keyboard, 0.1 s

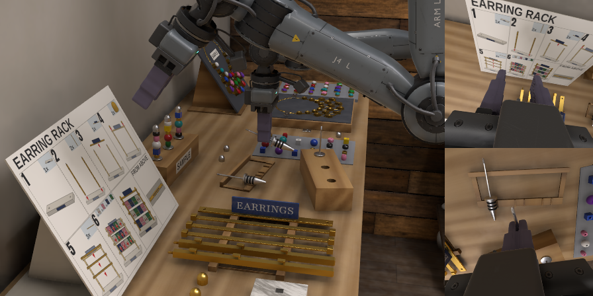R 105 548 1486, 1 100 -2, 25 1 97, 3. L -117 315 1045, -56 82 12, 21 -1 98, 40. Base. Camera 655, 0 36 93, 100 -1 0

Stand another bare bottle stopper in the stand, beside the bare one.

R> d9 r8 s4 i1 q1 j4 x3
